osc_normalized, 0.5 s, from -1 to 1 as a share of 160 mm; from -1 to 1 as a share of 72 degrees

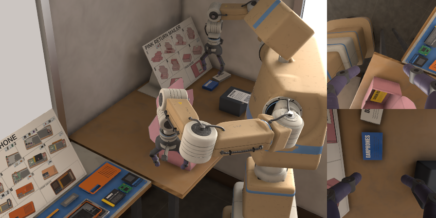R 265 -628 926, -1 2 -100, -88 47 1, 65, tips 0 -42 147, 0 40 146. L 374 204 1020, -1 -17 -98, 100 -4 0, 72, tips 0 44 146, 0 -44 146. Base. Camera 227 1471 2135, 11 -82 -57, -99 -13 0

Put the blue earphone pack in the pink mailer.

[0.026, -0.232, -0.275, 0.000, 0.000, 0.000, -0.04, 0.000, 0.000, 0.000, 0.000, 0.000, 0.000, 0.002, -0.001, -0.001, 0.000, 0.000, 0.000, -0.13, 0.000, 0.000, 0.000, 0.000, 0.000, 0.000, 0.000, 0.000, 0.000]
